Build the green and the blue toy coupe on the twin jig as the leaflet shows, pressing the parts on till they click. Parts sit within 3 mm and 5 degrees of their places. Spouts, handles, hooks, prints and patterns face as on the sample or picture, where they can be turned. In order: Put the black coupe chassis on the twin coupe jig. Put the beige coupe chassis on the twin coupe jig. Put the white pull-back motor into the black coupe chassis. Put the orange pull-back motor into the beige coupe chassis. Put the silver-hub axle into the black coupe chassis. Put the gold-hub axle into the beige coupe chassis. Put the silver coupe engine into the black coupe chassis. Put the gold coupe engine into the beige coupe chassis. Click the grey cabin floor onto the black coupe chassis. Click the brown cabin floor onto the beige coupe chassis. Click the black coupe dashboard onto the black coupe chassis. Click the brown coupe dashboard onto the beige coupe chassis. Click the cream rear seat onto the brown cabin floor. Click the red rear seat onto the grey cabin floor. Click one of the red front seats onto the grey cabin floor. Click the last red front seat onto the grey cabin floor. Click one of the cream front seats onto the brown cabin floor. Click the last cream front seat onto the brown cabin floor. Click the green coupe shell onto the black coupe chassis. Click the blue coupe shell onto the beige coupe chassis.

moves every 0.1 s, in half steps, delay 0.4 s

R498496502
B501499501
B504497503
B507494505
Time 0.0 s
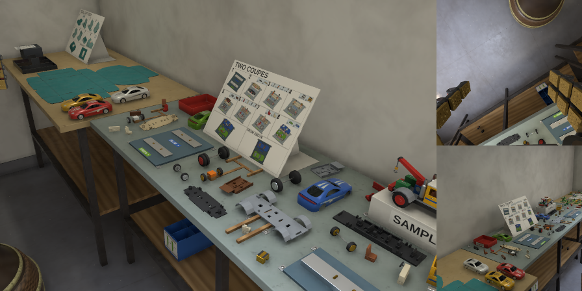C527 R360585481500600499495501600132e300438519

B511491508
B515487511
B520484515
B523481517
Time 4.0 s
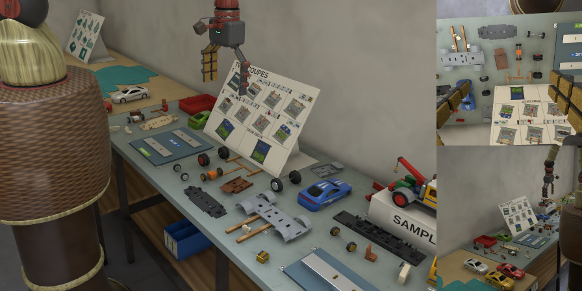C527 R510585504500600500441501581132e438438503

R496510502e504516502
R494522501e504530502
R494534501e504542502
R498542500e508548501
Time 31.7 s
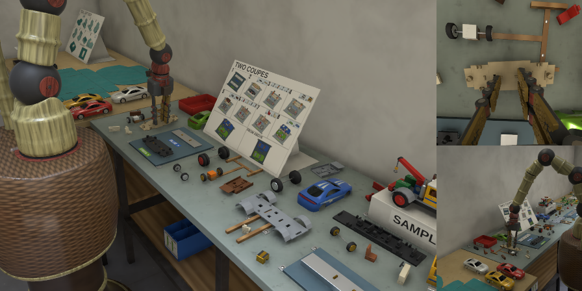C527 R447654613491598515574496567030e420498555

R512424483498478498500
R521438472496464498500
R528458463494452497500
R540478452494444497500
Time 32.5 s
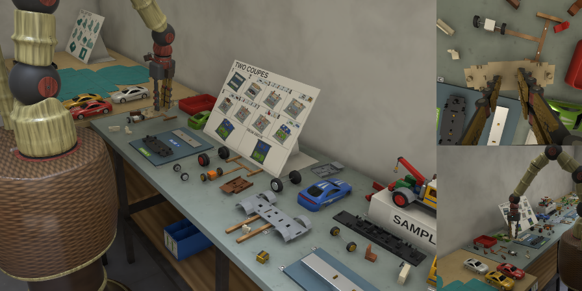C527 R451637609490599511556496582030e416489545

R557498428497434492500
R554500434499434490500
R549506439499434490500
R540520448499440492500
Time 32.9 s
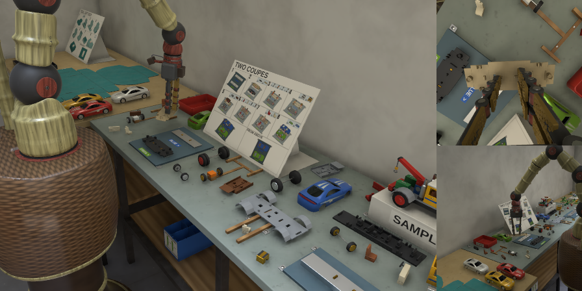C527 R461635597491599504516498599030e419489542

R533534459501448492500
R524546470501462494500
R514548480500474496500
R507536489500484498500
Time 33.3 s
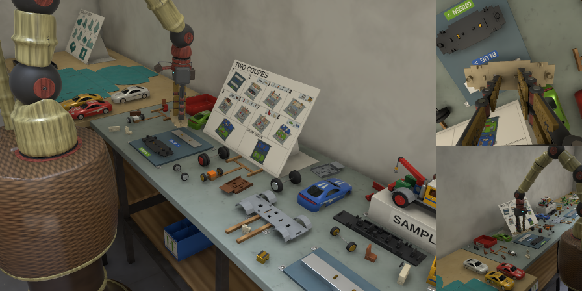C527 R472636584496600500470499596030e422489537

R503520494
R500504496
hold
hold
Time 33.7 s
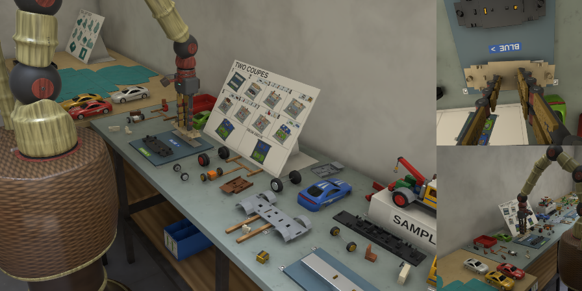C527 R477645577499600499445500583030e427492538

hold
hold
hold
hold
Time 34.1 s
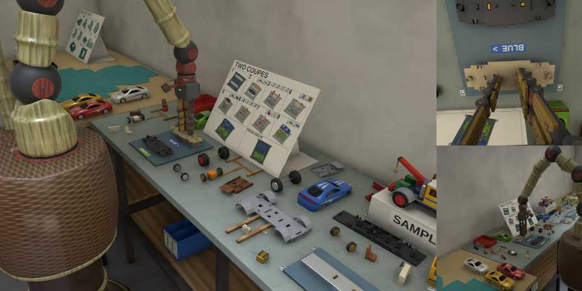C527 R478648577500600499442501581030e429494538

R500500498
R500504498502498498500
R498508498
R498510496
R498510496500498500500
R500510498
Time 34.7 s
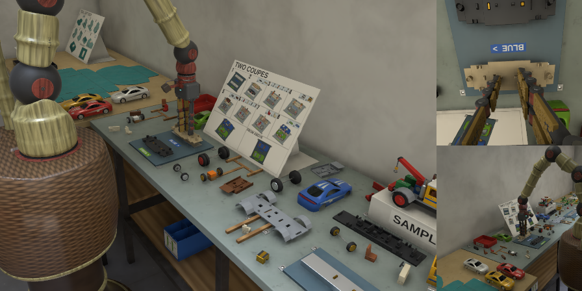C527 R478648577500600499442501581030e429494539

R500508498
R498506498
hold
hold
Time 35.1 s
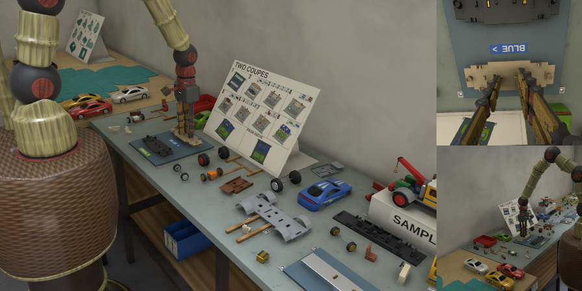C527 R478651577500600500441500581030e430495539

R498506496
R498510496
R496516496
R496522496
R496526496
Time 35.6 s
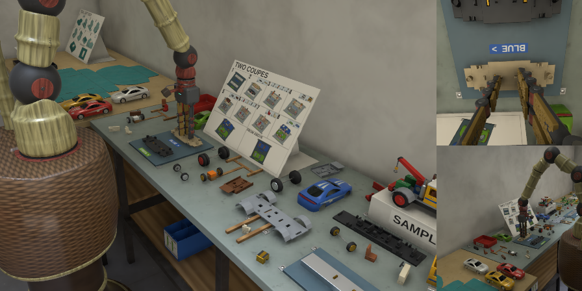C527 R478651577500600500441500580030e431496540

R496528496
R496530496
hold
R496526496
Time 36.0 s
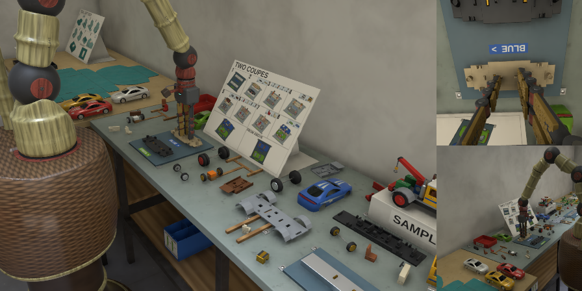C527 R478652577500600500441500581030e431496540

R498520496
R498512496
R498504496
R498500496
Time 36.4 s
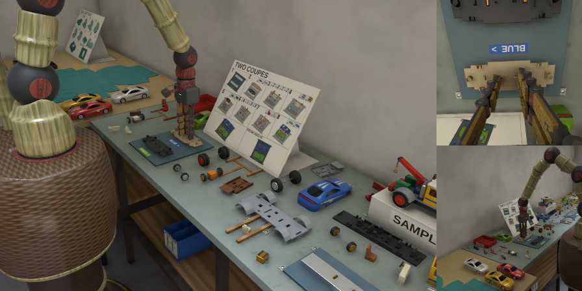C527 R478652577500600500441500580030e431497541

R500496498
hold
hold
R498496496
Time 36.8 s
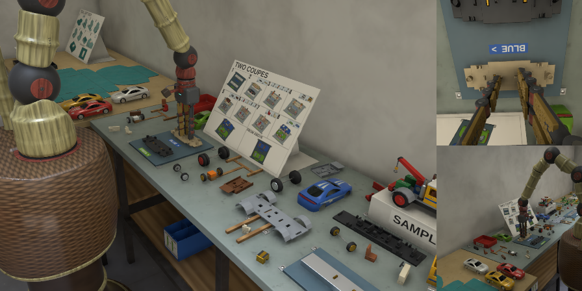C527 R478652577500600500441500580030e431496540

hold
hold
hold
hold
hold
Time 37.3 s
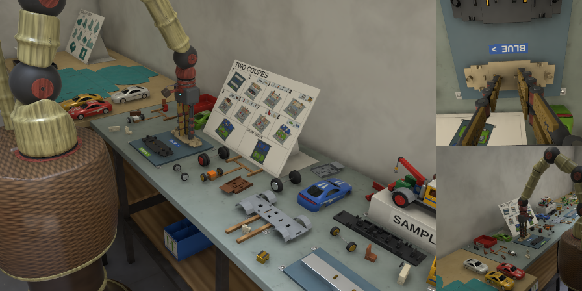C527 R478652577500600500441500580030e431496540

hold
hold
R498496498500500500515
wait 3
R500498498
hold
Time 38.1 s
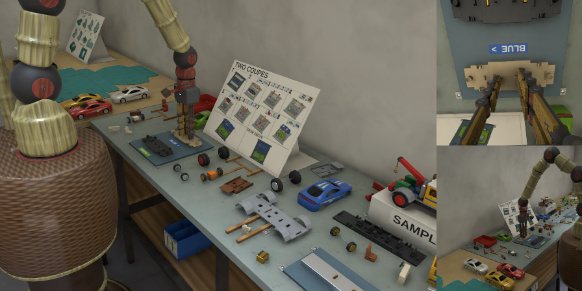C527 R478652577500600500441500581030e430496540

hold
R500492498
R500486498
R500466498
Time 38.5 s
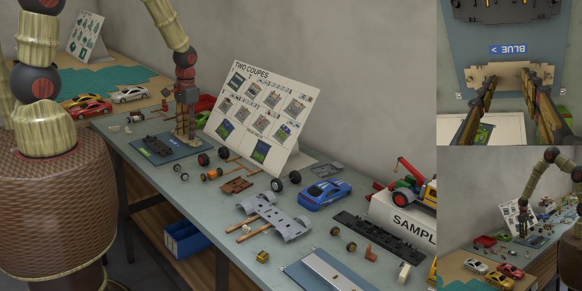C527 R478652577500600500441500580045e430496540

R496446500500496500500
R489432507500488500500
R476436515500480500500
R459452527500468500500
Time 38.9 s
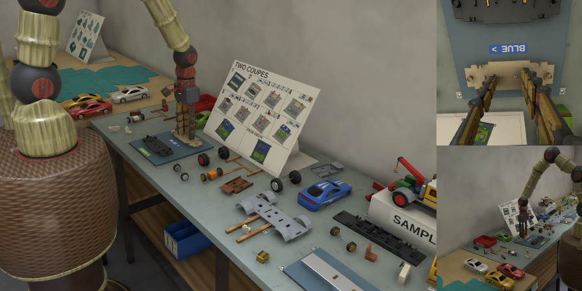C527 R478651577500600500441500580046e430495539

R443474540500454500500
R430490552500442502500
R419498559500434502500
R412500564502432502500
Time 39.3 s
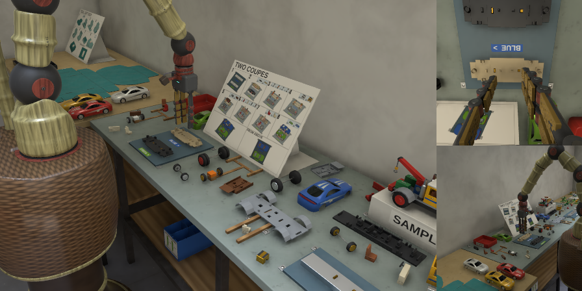C527 R476639579501600500435501576045e423489536

R408498564502432502500
R408496566502432502500
R408496566502430502500
R410498566502430502500
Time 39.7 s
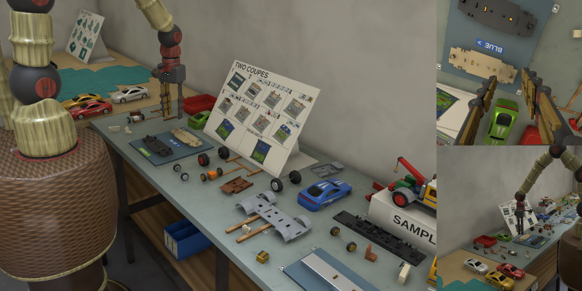C527 R463636589501600499412501547045e416487538

R410498564502432502500
R416502561502436502500
R428506552502440502500
R445518540502452502500
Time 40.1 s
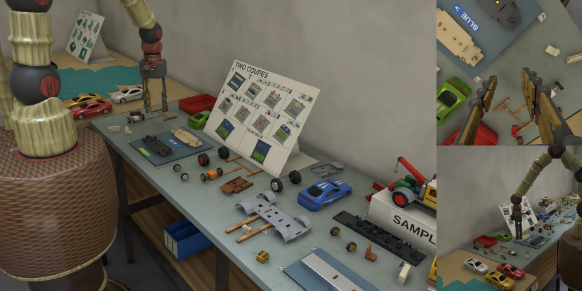C527 R444636603501600499400501501045e408487544

R461532528502464502500
R476536515502478502500
R489528507
R496512502502498500500
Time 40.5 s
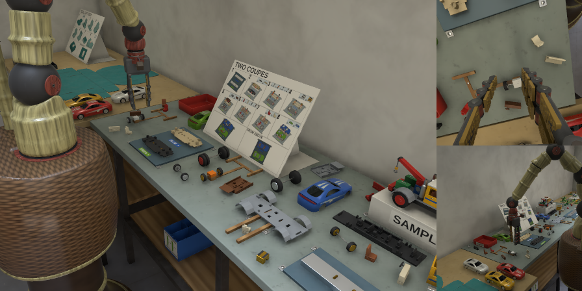C527 R428637615501600499410500457045e401489551

hold
hold
hold
hold
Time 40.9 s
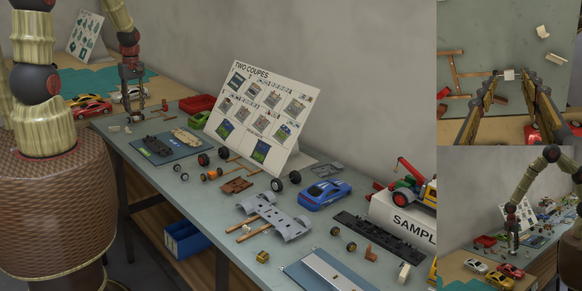C527 R422644620500600499419500442045e401493557

R500498498500498500534
hold
R500502498
R498504498
R498506496
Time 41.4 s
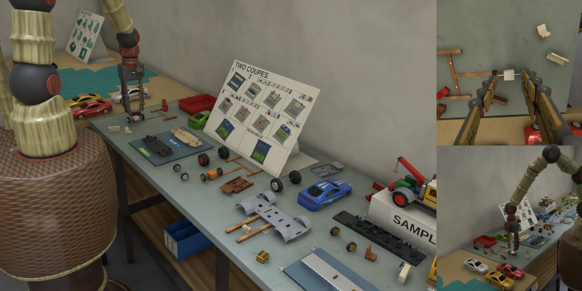C527 R422645620500600500419500442045e401493557

R498506498500498500500
R500508496
R500510498
R500512496
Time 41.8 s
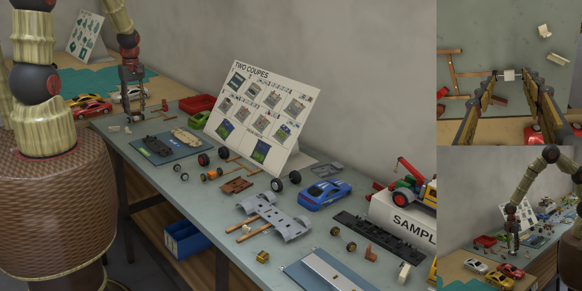C527 R422645620500600500419500441055e401494558

R498516498
R498520498
R500522498
R500520496
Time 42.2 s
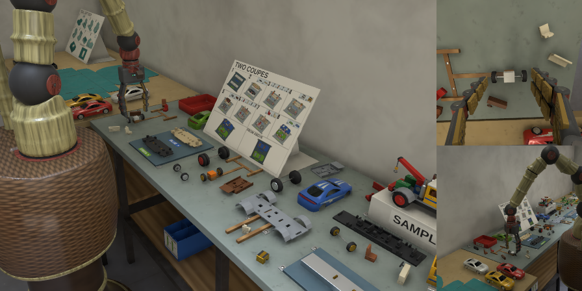C527 R422648620500600500420500440080e401495559

R500514496
R498506498
hold
hold
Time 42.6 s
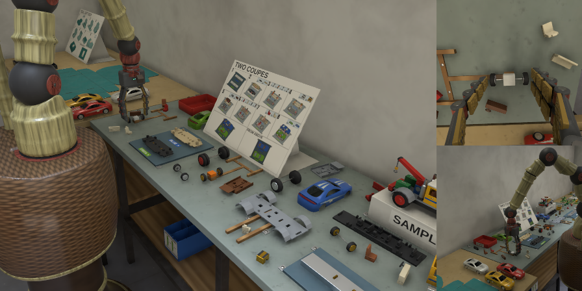C527 R422652620500600499420500440079e402497562

hold
R500496498502500500484
hold
hold
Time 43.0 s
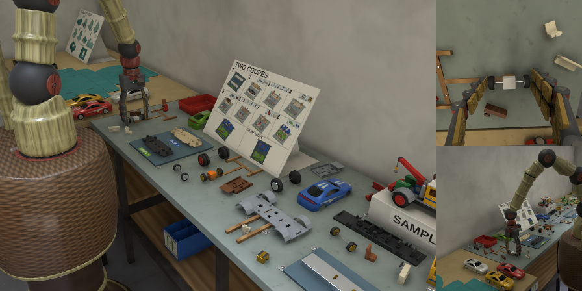C527 R422655620500600500420500440080e402499563

hold
hold
hold
hold
hold
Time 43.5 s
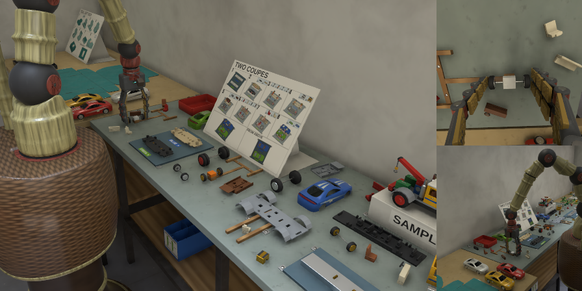C527 R422654620500600500420500440079e403498563

R500496496500500500492
hold
hold
hold
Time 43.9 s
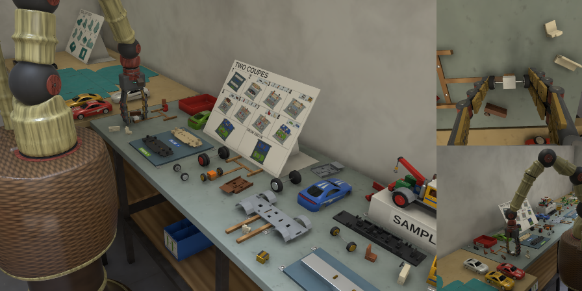C527 R422654620500600500420500440070e403498563

R498498498500500500504
hold
hold
hold
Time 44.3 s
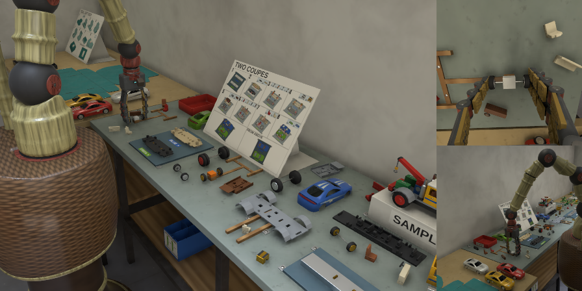C527 R422654620500600500420500440069e403498563

R500492498
R500482498
R500460496
R501438492
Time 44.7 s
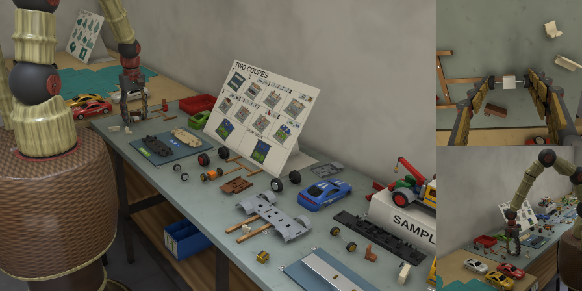C527 R422654620500600500420500440069e403498563

R508424481
R516424464
R527442437
R538460416
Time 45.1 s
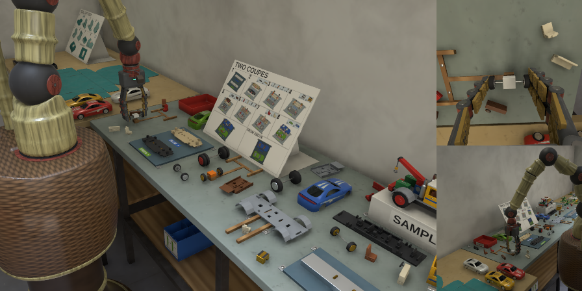C527 R422650620500600500420500440069e402497561

R546482395
R551492385498502500500
R552500379
R552506379
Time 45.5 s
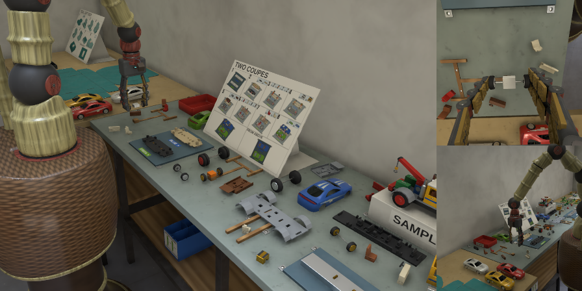C527 R426637611500600501420500440069e400488549

R547520389498502498500
R541534406
R530546431
R521548454
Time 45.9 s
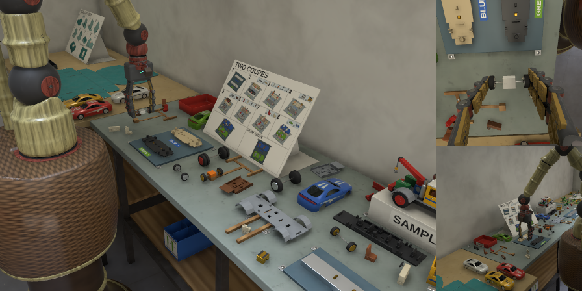C527 R436636588499600501419500441069e402483535

R511538475
R503522488
hold
hold
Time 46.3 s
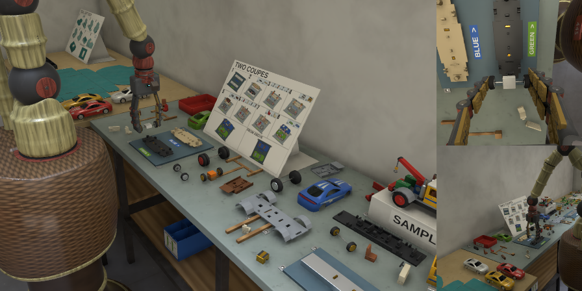C527 R443643572500600500419500441069e406484530

hold
hold
hold
hold
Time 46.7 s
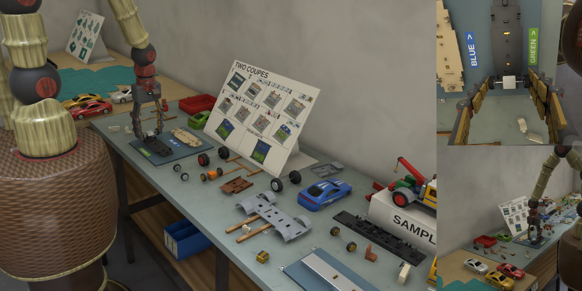C527 R444648570500600500419500441069e410486532

hold
R500498498495500506500
R502500498493498509500
R504502498493498511500
R502502498493498509500
R500504498
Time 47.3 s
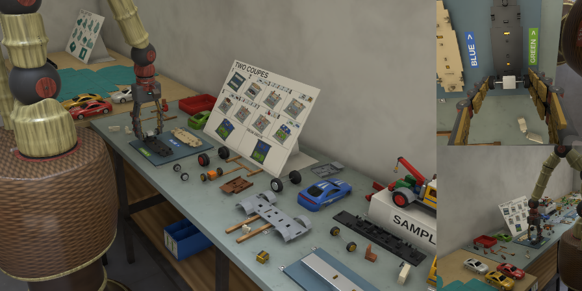C527 R444648570500600500419500441069e410486532

R498508498
R498512496
R500512496
R500510498
